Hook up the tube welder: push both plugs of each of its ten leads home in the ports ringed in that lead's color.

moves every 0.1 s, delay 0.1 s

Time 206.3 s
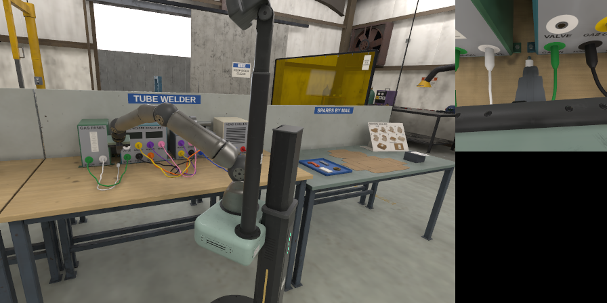C517 R353608589472577558590500543000e441539505

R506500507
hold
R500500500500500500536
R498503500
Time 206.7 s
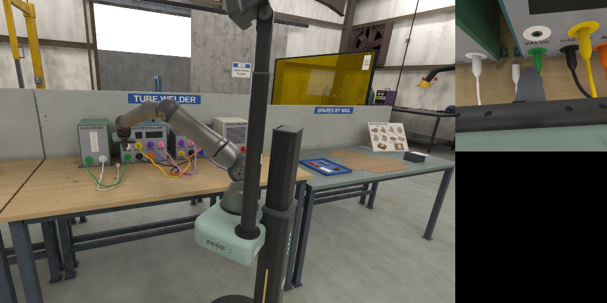C517 R358606592474577558591500541000e443536506

R496508499499499500500
R491515498498498499500
R484523497497497498500
R480528496496496498500
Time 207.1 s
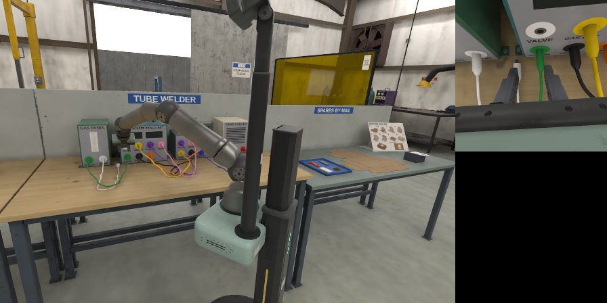C517 R356610592474578557591500542036e442539508

R480529498496496498500
R485523500
R492518501499499500500
R498509502499499500500
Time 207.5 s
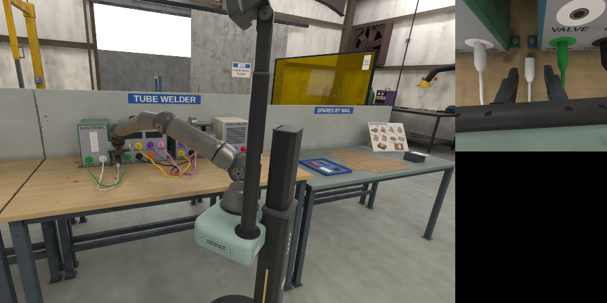C517 R348621591474582552589500546036e437551513

R500503502
hold
hold
hold
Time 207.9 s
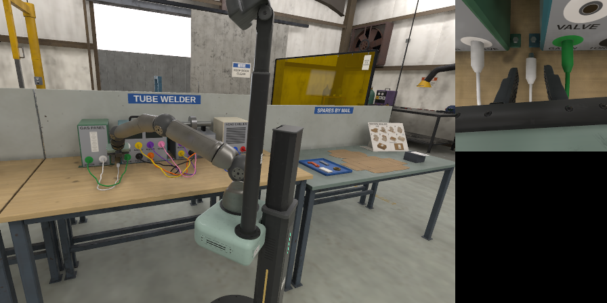C517 R348624592473582551588500547036e437553514

R499503501
R498508503
R497514505
R496516506
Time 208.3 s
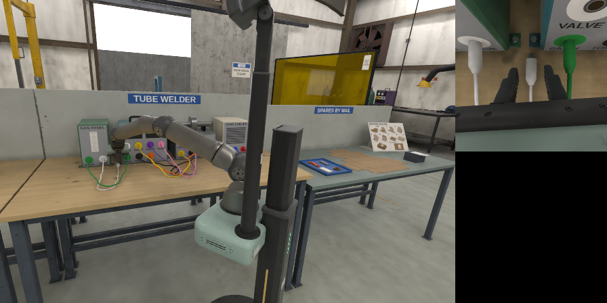C517 R347626592473582551588500547036e436555515

R498515505
R499512503
R499508501
R499504500
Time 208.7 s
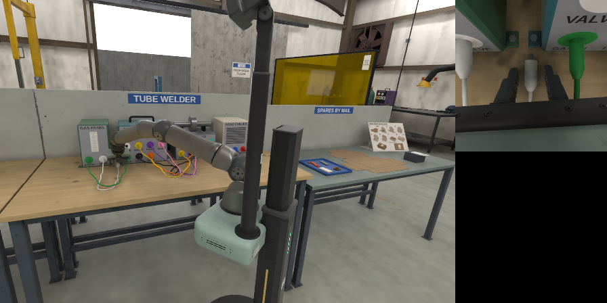C517 R346633594473582551588500547036e435561517

hold
hold
R500500500500500500464
hold
hold
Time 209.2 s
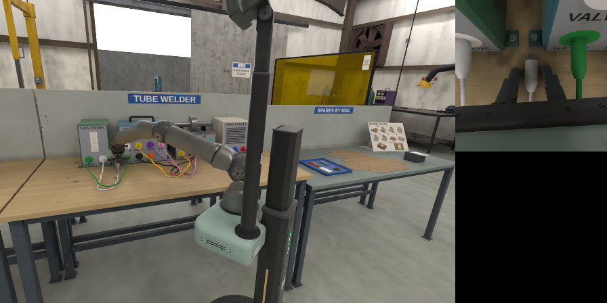C517 R346633594473582551588500547019e435561517

hold
hold
R501496499
R501490498
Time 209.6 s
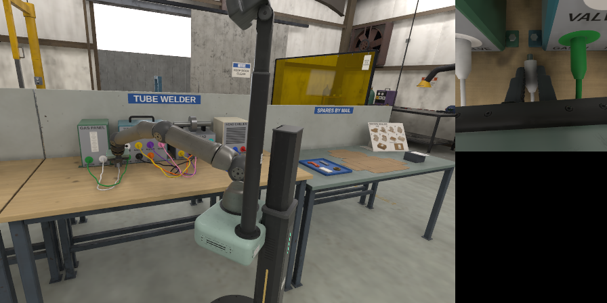C517 R346633594473582551588500547016e435561517

R503480495500501501500
R506473493499502501500
R510465491498503502500
R514462491498503503500
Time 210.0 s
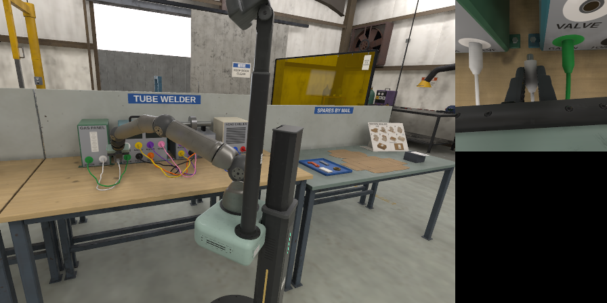C517 R348623592473582550589502545016e437554515

R520461493498503504500
R525465498498504503500
R523477510499503502500
R515489520499502501500
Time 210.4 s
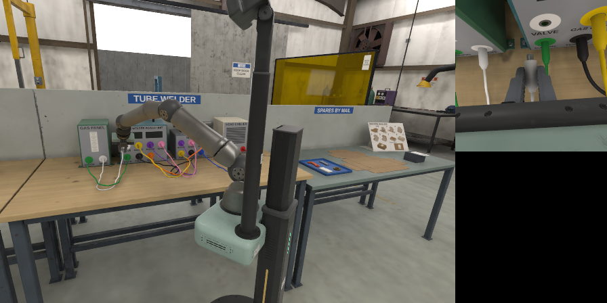C517 R357607590471582550591508541016e444537510

R506497523
R498499518
R495501510
R497500506
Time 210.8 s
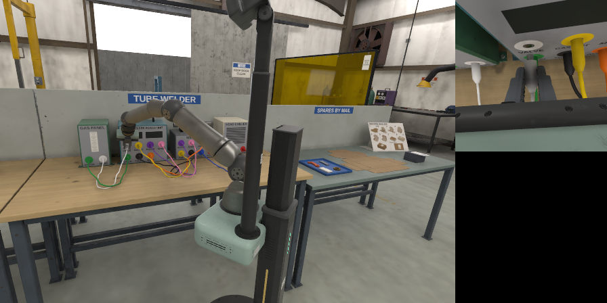C517 R359606599471582549592508539016e446538516

hold
hold
R500500500
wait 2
R499500502
R499501504500499500500
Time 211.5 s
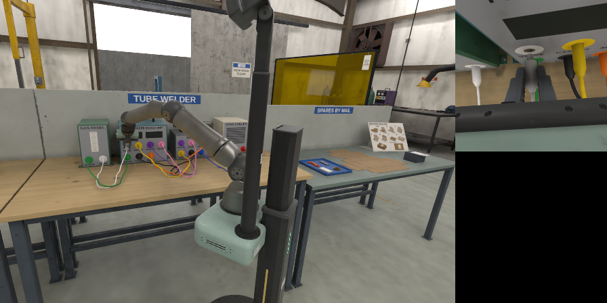C517 R358606599471582549592509539016e446539517

R498502505
R497502507
R497501508501500501500
R498500509
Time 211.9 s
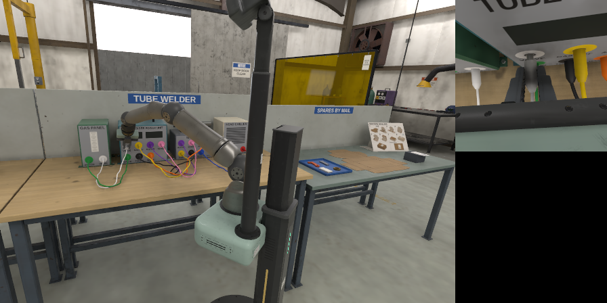C517 R357606601471582549591508540016e445541519

R498500509
R498500508
hold
hold
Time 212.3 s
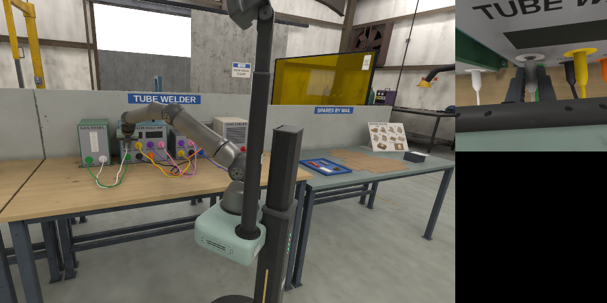C517 R357606602471582549591509540016e445542520

R498500510503500501500
R497500513
R496500515503501501500
R496500516
R496500516504500502500
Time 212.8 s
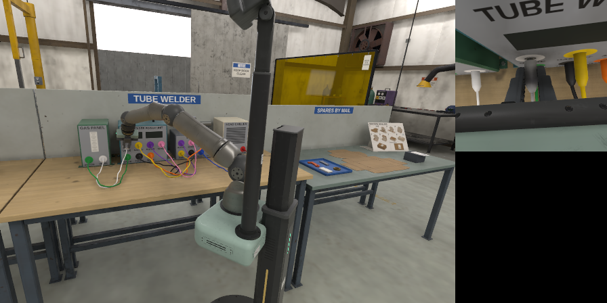C517 R357606602471582549591508540016e444543520

hold
hold
R498500513
R498500512
R499500507501500501500
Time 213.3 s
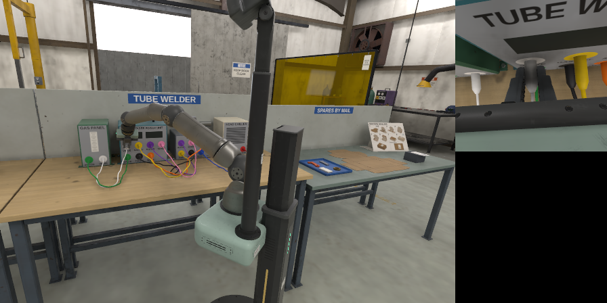C517 R356606603471582550591508540016e444544520

R500500501500500500515
R500500501
R500500501
hold
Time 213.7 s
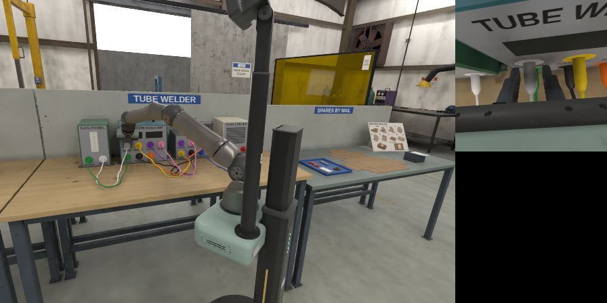C517 R357606604471582550591508540031e445543520

R500499498
R502495496
R504490491
R507483483
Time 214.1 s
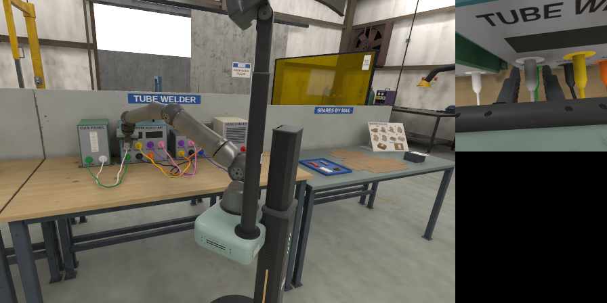C517 R357605602471582550591508540031e445542520

R512476475
R518472468
R523471463500500498500
R526473461501500498500
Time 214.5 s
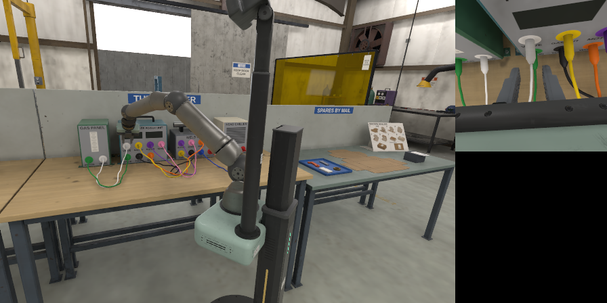C517 R363594590471582550591508540031e450528510

R530477461501501498500
R533480461501501497500
R535483462
R538487464500500497500
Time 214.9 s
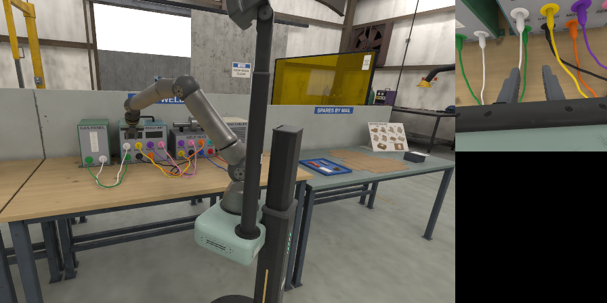C517 R379584571473581552592505540031e466509492

R540490466500500497500
R537494469501501497500
R533496474
R524498482
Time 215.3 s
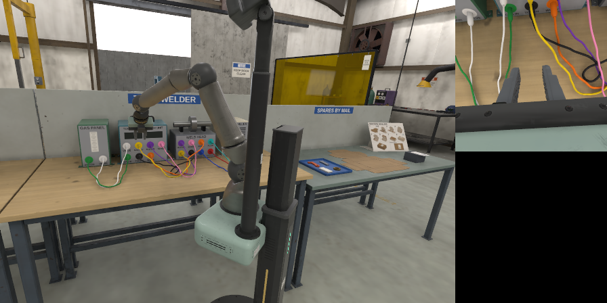C517 R394581559476582552592501540031e479501485

R517499489500500499500
R508501494
hold
hold
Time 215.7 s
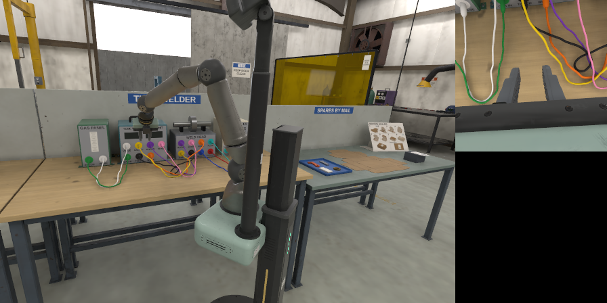C517 R400580555476582553592501540031e487498483

hold
hold
hold
hold
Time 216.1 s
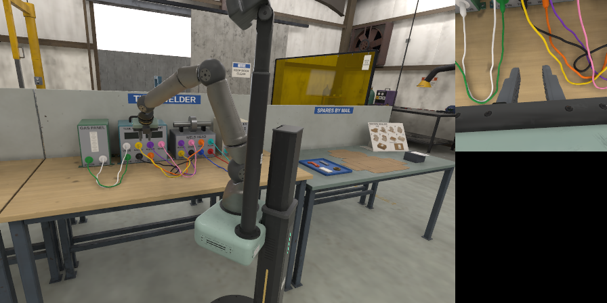C517 R400580555477582553592501540031e487498483

hold
hold
hold
hold
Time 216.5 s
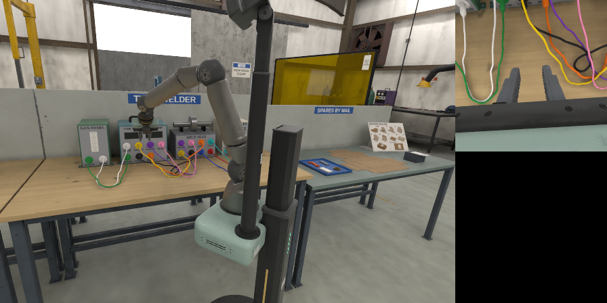C517 R400580555477582553592501540031e487498483

done
